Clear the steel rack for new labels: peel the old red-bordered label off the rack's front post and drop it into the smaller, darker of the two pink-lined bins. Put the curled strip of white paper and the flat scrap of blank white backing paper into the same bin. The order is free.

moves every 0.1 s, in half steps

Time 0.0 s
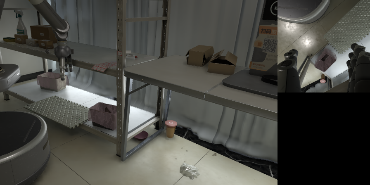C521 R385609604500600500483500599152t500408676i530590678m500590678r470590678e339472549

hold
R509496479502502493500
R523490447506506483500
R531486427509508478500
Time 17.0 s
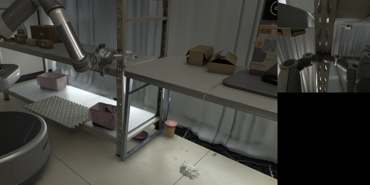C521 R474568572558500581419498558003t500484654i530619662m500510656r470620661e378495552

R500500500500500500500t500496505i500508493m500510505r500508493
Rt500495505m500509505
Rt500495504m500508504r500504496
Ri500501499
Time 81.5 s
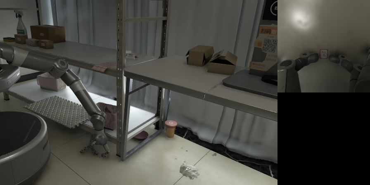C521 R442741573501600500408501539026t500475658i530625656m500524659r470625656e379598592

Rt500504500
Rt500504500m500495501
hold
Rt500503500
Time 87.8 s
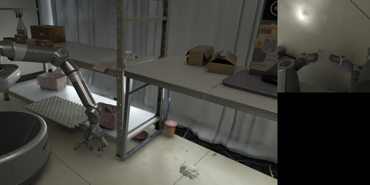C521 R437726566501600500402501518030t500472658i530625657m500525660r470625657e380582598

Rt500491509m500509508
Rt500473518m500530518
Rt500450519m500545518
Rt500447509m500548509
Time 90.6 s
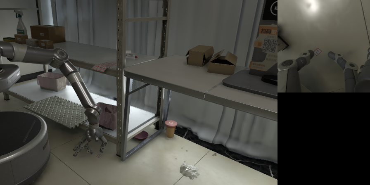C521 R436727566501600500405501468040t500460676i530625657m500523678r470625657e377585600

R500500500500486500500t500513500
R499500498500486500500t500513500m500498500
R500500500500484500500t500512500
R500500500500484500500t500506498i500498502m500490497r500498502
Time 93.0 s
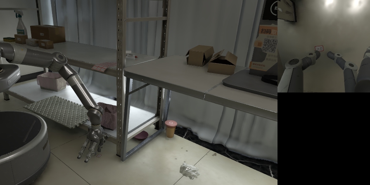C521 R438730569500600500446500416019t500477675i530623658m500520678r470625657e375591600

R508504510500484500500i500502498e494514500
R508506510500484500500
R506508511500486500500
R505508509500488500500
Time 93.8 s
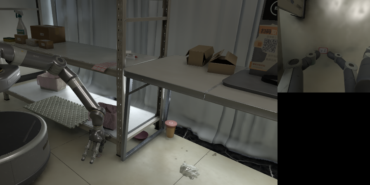C521 R441733572500600500459499409019t500477675i530623659m500520678r470625657e374596599

hold
R500500500
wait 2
R499504498502498499500
R499508498
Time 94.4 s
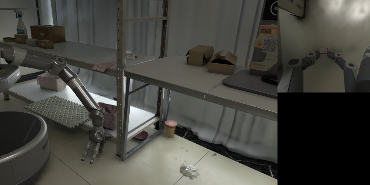C521 R441733572500600500459500409019t500477675i530623659m500520678r470625657e374596598

R499510498
R500508500
hold
R500504500
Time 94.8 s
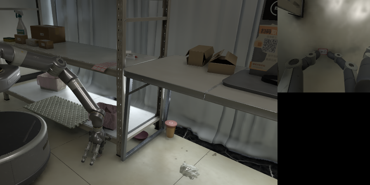C521 R440735572500600501460500408019t500477675i530623659m500520678r470625657e374597598

R500504500
R500504500e507496495
hold
hold
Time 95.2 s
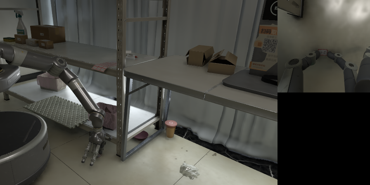C521 R441736572500600500460500409019t500477675i530623659m500520678r470625657e375597597

hold
R500500500
R500502500
R500506500
R500506500
R500508500i500502498m500499500
Rt500502500i500500499m500494499r500498502
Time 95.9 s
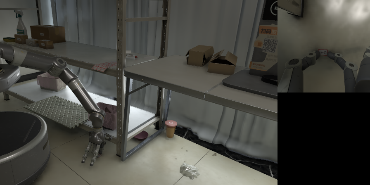C521 R441736572500600501460501408019t500478675i530623659m500521678r470625657e375597597

Rt500506499i500497503m500489497r500494505
Rt500508497i500494505m500486495r500493506
Rt500498501i500505496m500505501r500502498
Rt500501501i500506494m500502503
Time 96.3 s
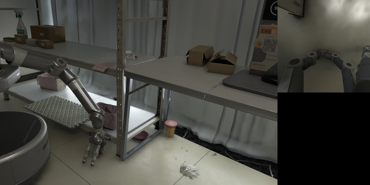C521 R441737572500600501460501408006t500481674i530618663m500511675r470620661e375598597

Rt500501502
Ri500503497
Rt500503501m500497501
Rt500504500m500496500
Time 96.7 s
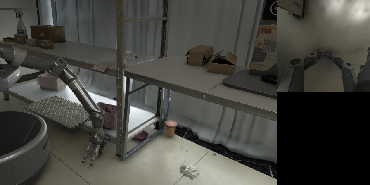C521 R441736572500600501460501408009t500481676i530624657m500514678r470624657e375597597

R497506497t500505500m500495500
Rm500495500
R496506495t500505500m500496500
Rt500506500
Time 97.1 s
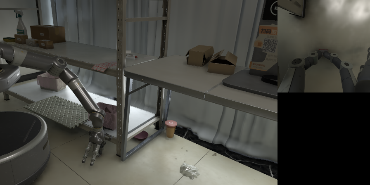C521 R441736572500600501460501408002t500483676i530625657m500508678r470624657e375597597

Rt500506499
Rt500507499
Rt500504498i500499501m500498499
Rt500505498i500495504m500495498r500495504
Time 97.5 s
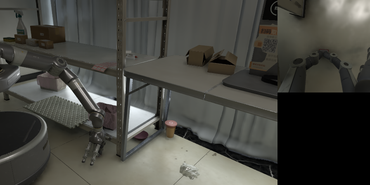C521 R441736572501600501460502408000t500485677i530624657m500507678r470624657e375597597

Ri500494505r500493506
Ri500494505r500492506
R495506493i500494504r500492506
R493506488i500494505r500493505
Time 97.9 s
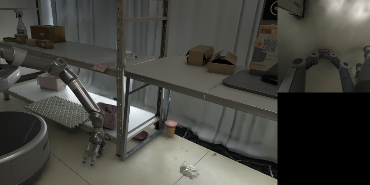C521 R441736572500600501460501408000t500486676i530616663m500506677r470615665e375597597

R490506485i500495504
R487506483i500496503r500497502
R488506485i500496502
R492506490498500501500
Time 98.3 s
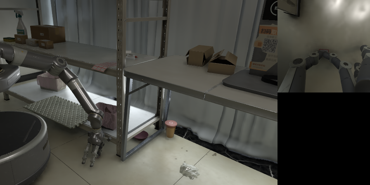C521 R439736570501600501460501408000t500486676i530611667m500506677r470611667e375597597

Ri500499501
hold
hold
R497498499m500497499
R496494495t500502499i500504497m500500499r500504498
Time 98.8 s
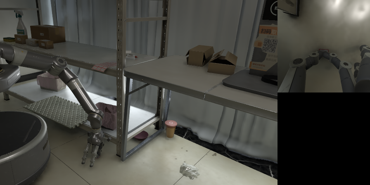C521 R439736569500600501460501409000t500486676i530610668m500506677r470611667e375596597

R495488493t500498499i500510492m500506500r500510493
R491484486t500496500i500513490m500509501r500512490
R485484476
R481488466
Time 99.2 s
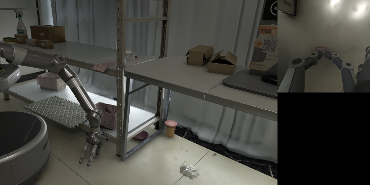C521 R437733566500600500460501409007t500483676i530623659m500514678r470622659e375594599

R482490468i500502498m500502500
R485494476
R491496486
hold
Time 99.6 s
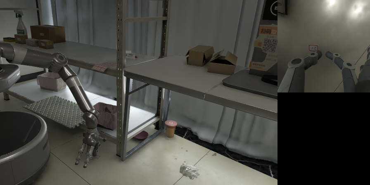C521 R434731561500600501460501409009t500483676i530624657m500515678r470624657e376592599

hold
hold
Rt500496501m500504501
Rt500479507m500522506
Rt500456507m500548506
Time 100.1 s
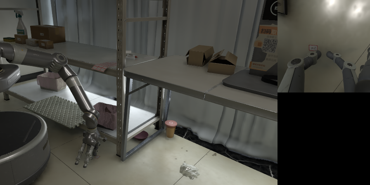C521 R434731561500600500460500409022t500477678i530625657m500522681r470624657e376592599

Rt500438501m500561500
Rt500445495m500552494
Rt500464492
Rt500482494
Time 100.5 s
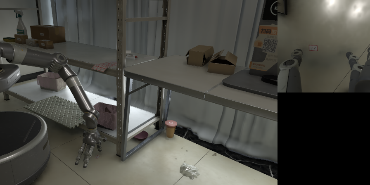C521 R434731561500600500460500409147t500416679i530625657m500586680r470624657e376592599

Rt500491496
hold
Rt500506499m500493499
R500500500500502500500t500511500m500489500
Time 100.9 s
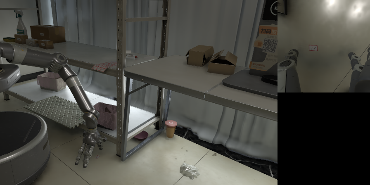C521 R434731561500600500460500409152t500410676i530625657m500587679r470624657e376592599

R502500499500504500500t500511499m500490499
R502500499500504500500t500509499m500490499
R500500500500504500500t500507499m500489499
R500500500500504500500t500506500m500488500
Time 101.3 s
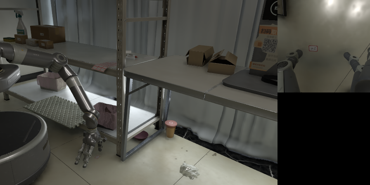C521 R434731560500600500457500410125t500423676i530625657m500572678r470624657e376592599

R500500500t500506500m500488500
Rt500507500m500487500
Rt500508500m500488500
Rt500508500m500488500
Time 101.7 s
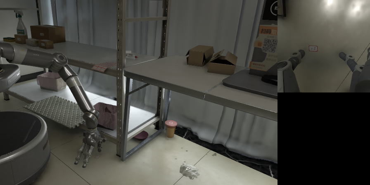C521 R434731560500600500456500410103t500431676i530625657m500557678r470624657e376592599

R500502500t500509500m500488497
Rt500509500m500488492
Rt500510500m500487486
R501500502t500510500m500488486
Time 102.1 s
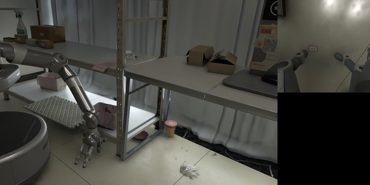C521 R434732561500600500456500410076t500440676i530625657m500540669r470624657e376592599

Rt500510500m500489491
R501502502t500509498m500497496
Rt500511491m500498499
Rt500512486m500497499
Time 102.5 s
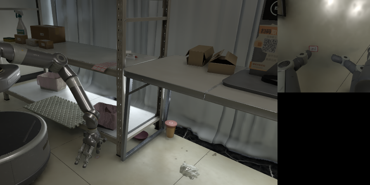C521 R434732561500600500456500410055t500453674i530625657m500531660r470624657e376592599

R501502502t500511484
Rt500511489
R503502501t500508495m500499500
R503502501t500499505i500498502m500494498r500498502
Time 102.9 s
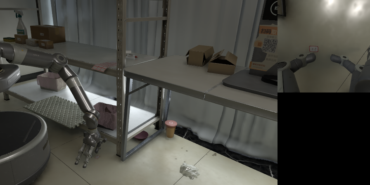C521 R434732561500600500456500410038t500467657i530625657m500528660r470624657e376592598

R501502502t500494504i500501500m500499500r500501500
R501502502t500499499
R501502502t500502497
R501504502t500504497
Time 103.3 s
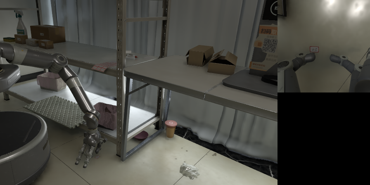C521 R434733562500600500456500410038t500465659i530625656m500527660r470625656e376593598

R501504502
R503502501t500504499m500501500
R503502503t500503500
R501504504
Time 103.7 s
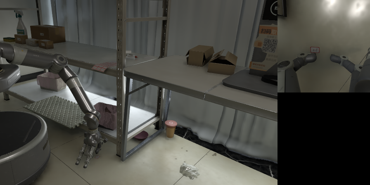C521 R435733562500600500456500410035t500469658i530625656m500528660r470625657e376593598

R501504504
R503504503
R503504503
R502504506
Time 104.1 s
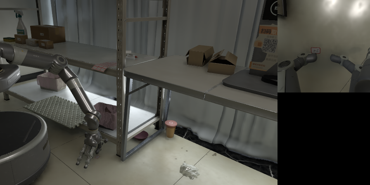C521 R435735563500600500456500410035t500470658i530625656m500528660r470625657e376594598

R502504506
R504504505
R504504505
R504504505
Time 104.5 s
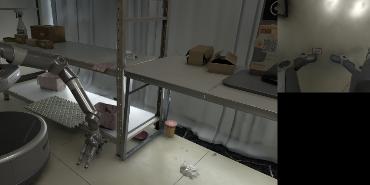C521 R436735564500600500456500410035t500470658i530625656m500528660r470625657e376595597

R504506505
R504506505
R502506506
R503506508
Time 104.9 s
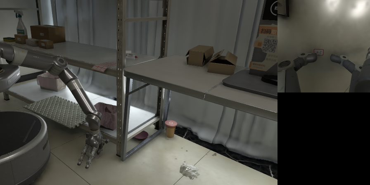C521 R437737565500600500456500410035t500470658i530625656m500528660r470625657e376596597

R505506507
R505506507
R505506509
R505506509
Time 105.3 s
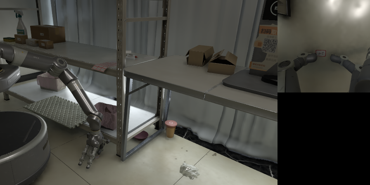C521 R438738567500600500456500410035t500470658i530625656m500528660r470625657e376598596

R505506507
R505508509
R505506507e504502494
Re505498496
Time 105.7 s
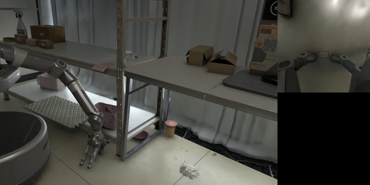C521 R439740569500600500456500410035t500470658i530625656m500528660r470625657e376599595

R501500502
hold
hold
R500502500498500501500
R497504499496500501500e502498499
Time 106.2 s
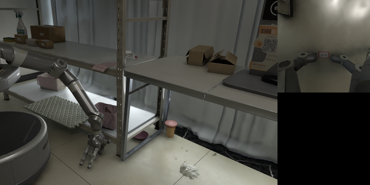C521 R439740569500600500456500410035t500470658i530625656m500528660r470625657e376599595

R498506501e505496496
R500504500
hold
R499502498
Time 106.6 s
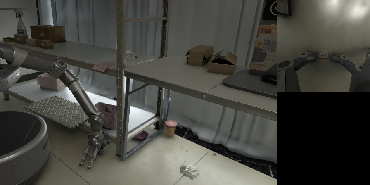C521 R439741569500600499456499410035t500470658i530625656m500528660r470625657e377599594

hold
hold
R500502500502500499500
R500502500505500496500
hold
